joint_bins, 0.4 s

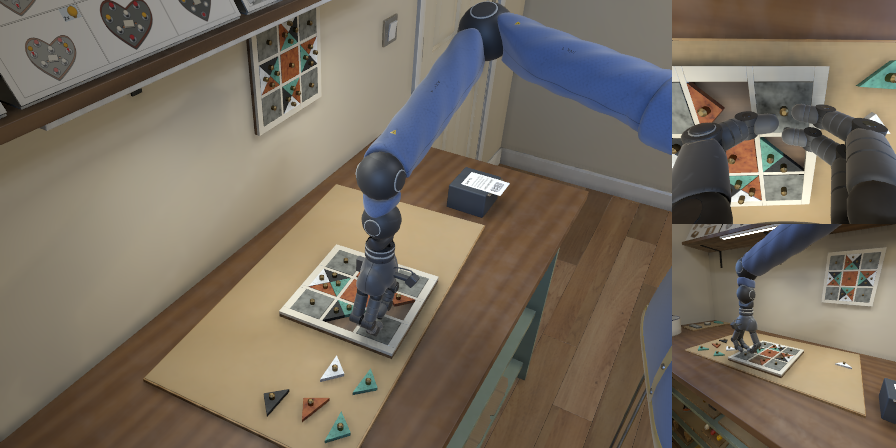R joints 97 40 -116 116 -67 -4 88, 652 -190 46, 0 3 -100, 25 97 3, 9, tips 0 -18 159, 15 18 161, -15 8 157. Torso joints 773. Base. Camera 444 764 1004, 24 -77 -58, -96 -29 -1

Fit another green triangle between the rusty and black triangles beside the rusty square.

126 101 133 122 124 132 161 33 128 128 128 128 126 127 128 131 129 131 128 128 128
